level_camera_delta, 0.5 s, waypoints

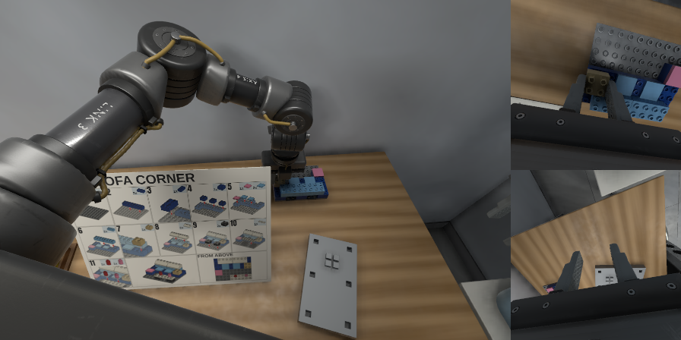R 443 403 189, 0 100 0, -4 0 -100, 42. L 72 591 428, -1 99 13, 100 0 6, 31. Base. Head 15 52. Camera 645, 0 79 62, 100 0 0

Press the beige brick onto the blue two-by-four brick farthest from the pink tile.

R500500500 L500509500500500500470 B500500500
